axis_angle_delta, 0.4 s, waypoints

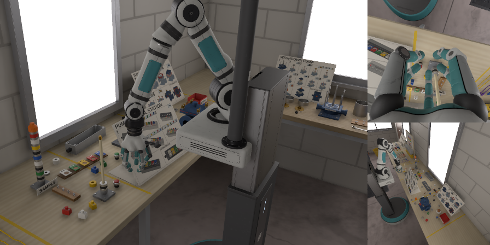R 325 255 945, 0 0 -100, 67 74 0, 40, tips 0 -28 146, 27 -9 147, 17 23 147, -16 23 147, -27 -9 147. Base. Camera -434 1244 1744, 43 -79 -43, -87 -50 4

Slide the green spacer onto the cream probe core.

position: 3.2 -13.7 3.6; rotation: -0.05 0.00 -1.00 5.9; gripper: 4.1; thumb: 0.0 0.0 0.0; index: 0.0 0.0 0.0; middle: 0.0 0.0 0.0; ring: 0.0 0.0 0.0; little: 0.0 0.0 0.0
